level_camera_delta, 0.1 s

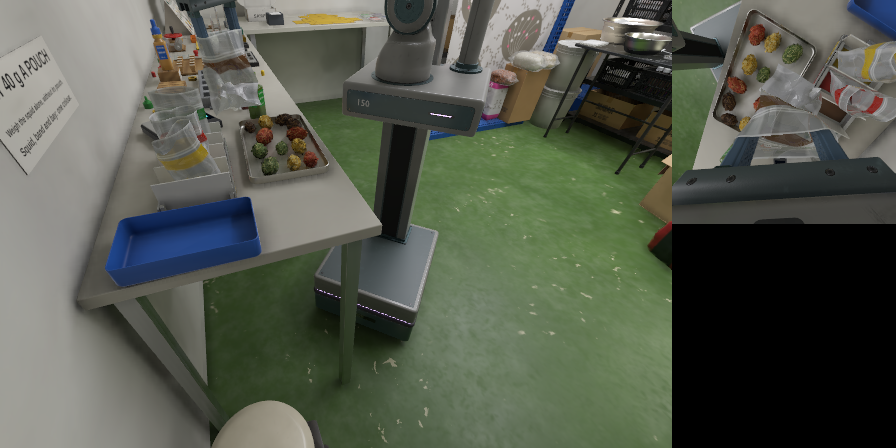R -236 146 729, 8 99 8, -62 11 -78, 63. Base. Camera 1236, 0 66 75, 100 0 0

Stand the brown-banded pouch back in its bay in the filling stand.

R490489509497500503501 B500500500
